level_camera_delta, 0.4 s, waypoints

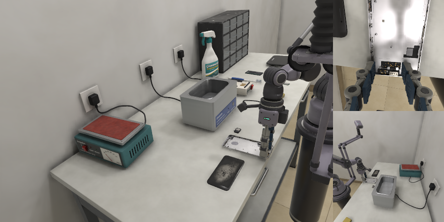R 260 512 617, -7 99 -10, 56 12 82, 41. Camera 536, -6 48 88, 99 13 0

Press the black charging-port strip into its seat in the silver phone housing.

R500494500500500499499
